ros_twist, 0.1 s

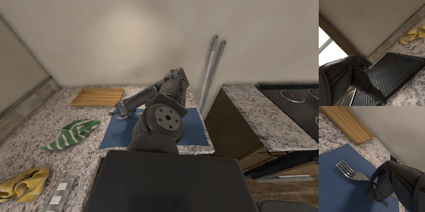R 287 -525 944, 1 0 -100, 12 -99 0, 0, tips 15 30 91, 16 45 92, 6 38 54, -9 35 48, -18 34 44. L 419 229 1023, 52 -1 -85, -85 0 -52, 81, tips 13 10 103, 18 -89 104, 3 -90 105, -11 -90 102, -24 -88 86. Base. Head -86 46. Camera 57 -82 1513, 5 -69 -72, -100 -7 0

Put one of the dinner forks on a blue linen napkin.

right_twist: {linear: {x: -0.003, y: -0.008, z: -0.010}, angular: {x: 0.00, y: 0.00, z: 0.00}}
right_gripper: {position: 0.001}
right_thumb: {thumb_x: 0.000, thumb_y: 0.000, thumb_z: 0.000}
right_index: {index_x: 0.000, index_y: 0.000, index_z: 0.000}
right_middle: {middle_x: 0.000, middle_y: 0.000, middle_z: 0.000}
right_ring: {ring_x: 0.000, ring_y: 0.000, ring_z: 0.000}
right_little: {little_x: 0.000, little_y: 0.000, little_z: 0.000}
left_twist: {linear: {x: 0.000, y: 0.000, z: 0.000}, angular: {x: 0.00, y: 0.00, z: 0.00}}
left_gripper: {position: 0.081}
left_thumb: {thumb_x: 0.000, thumb_y: 0.000, thumb_z: 0.000}
left_index: {index_x: 0.000, index_y: 0.000, index_z: 0.000}
left_middle: {middle_x: 0.000, middle_y: 0.000, middle_z: 0.000}
left_ring: {ring_x: 0.000, ring_y: 0.000, ring_z: 0.000}
left_little: {little_x: 0.000, little_y: 0.000, little_z: 0.000}
cmd_vel: {linear: {x: 0.000, y: 0.000}, angular: {z: 0.00}}
head: {pan: 0.00, tilt: 0.00}
